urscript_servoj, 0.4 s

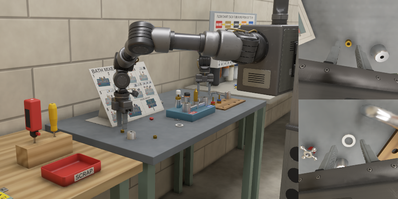R joints 94 21 -126 48 -65 25 -8, 667 -355 865, 0 -1 -100, -78 -63 0, 56. L joints 102 51 -129 88 -60 9 -155, 524 466 854, 0 0 -100, -98 20 0, 37. Torso joints 727. Base. Camera -585 1430 1304, 68 -70 -22, -72 -70 1
servoj([1.6396, 0.3692, -2.2042, 0.8291, -1.1399, 0.4413, -0.1379]) # right
rq_move(125) # right
servoj([1.7864, 0.8881, -2.2595, 1.5328, -1.0512, 0.1564, -2.7022]) # left
rq_move(170) # left
set_torso([0.727])
set_base([0.000, 0.000, 0.0000])

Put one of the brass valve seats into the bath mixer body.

servoj([1.7506, 0.8825, -2.2587, 1.5199, -1.0230, 0.1420, -2.7037]) # left
set_base([0.000, 0.000, -0.0001])
